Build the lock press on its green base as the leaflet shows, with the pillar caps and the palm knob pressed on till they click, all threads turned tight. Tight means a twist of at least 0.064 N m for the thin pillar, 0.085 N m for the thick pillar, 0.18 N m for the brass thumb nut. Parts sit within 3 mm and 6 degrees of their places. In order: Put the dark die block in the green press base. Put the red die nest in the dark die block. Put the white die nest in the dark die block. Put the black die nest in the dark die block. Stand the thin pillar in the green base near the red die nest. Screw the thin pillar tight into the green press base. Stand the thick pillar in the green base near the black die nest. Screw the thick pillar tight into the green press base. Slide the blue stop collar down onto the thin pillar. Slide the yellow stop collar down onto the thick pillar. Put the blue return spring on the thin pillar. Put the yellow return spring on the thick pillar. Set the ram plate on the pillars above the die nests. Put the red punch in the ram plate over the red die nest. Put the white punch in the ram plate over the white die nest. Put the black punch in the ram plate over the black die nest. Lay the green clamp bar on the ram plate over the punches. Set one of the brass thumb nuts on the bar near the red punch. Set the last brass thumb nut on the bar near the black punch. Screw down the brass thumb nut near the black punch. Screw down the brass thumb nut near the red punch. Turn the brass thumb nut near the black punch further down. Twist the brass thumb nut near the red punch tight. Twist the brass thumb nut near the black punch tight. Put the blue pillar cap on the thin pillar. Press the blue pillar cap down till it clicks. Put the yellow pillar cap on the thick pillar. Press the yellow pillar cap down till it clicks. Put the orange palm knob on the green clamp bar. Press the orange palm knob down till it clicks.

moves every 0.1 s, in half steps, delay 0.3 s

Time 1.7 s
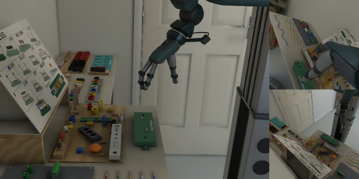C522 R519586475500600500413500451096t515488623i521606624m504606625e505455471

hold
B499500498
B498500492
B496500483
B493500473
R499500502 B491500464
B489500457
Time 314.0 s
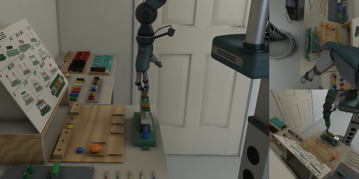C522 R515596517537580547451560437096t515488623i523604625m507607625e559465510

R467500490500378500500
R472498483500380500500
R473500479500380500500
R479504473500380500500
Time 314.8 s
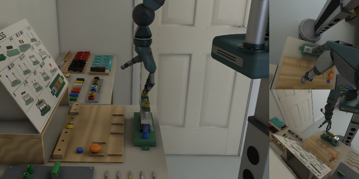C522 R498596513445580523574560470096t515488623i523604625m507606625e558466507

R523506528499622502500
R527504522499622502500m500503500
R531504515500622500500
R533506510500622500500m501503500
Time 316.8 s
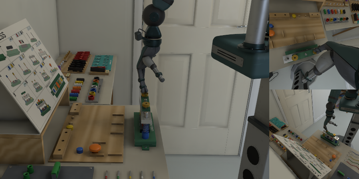C522 R513597500528580448460560570096t515488623i523604625m506606625e561463508

R470508504501616498500
R471508512500616500500
R474508517500616500500m500504499
R477506522499618502500
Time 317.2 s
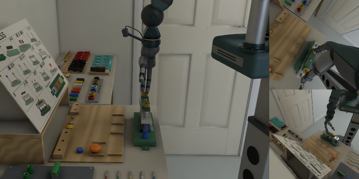C522 R505596499482580443524560576096t515488623i523604625m507606626e561464507

R482504526499612502500
R489502517499572502500
R494502507499530502500
R498504501
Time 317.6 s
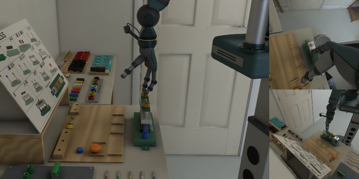C522 R499597504446580474573560534096t515488623i523604625m507607625e559465506

Rm499501500
Rm499500500
R501504496499488502500
R506500485499446502500m499499500
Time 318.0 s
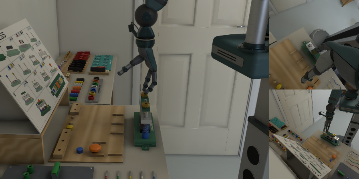C522 R498596506442580487578560518096t515488623i523604625m507609625e559466506

R512496474499406502500m499499501
R520496475499388502500
R525496478499386502500m500499500
R529498486500386500500
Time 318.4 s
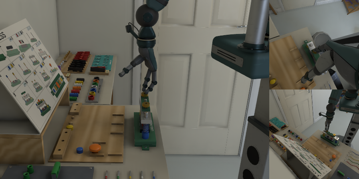C522 R499596504447580472571560537096t515488623i523604625m506608625e559465506

R530500490500386500500
R532500497500388500500
R532500503500390500500
R531500509500390500500
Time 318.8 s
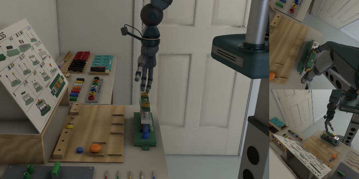C522 R506596498485580442520560577096t515488623i523604625m506607625e561464506

R527500514500388500500
R523500519500388500500
R520500525500388500500
R516500530500388500500
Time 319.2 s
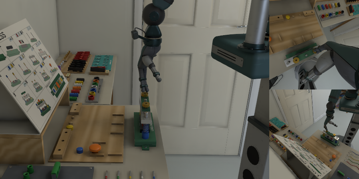C522 R514596499532580449458560568096t515488623i523604625m506607625e562463508

R509500532500388500500
R501500532500388500500
R495500532500386500500
R488500532500386500500
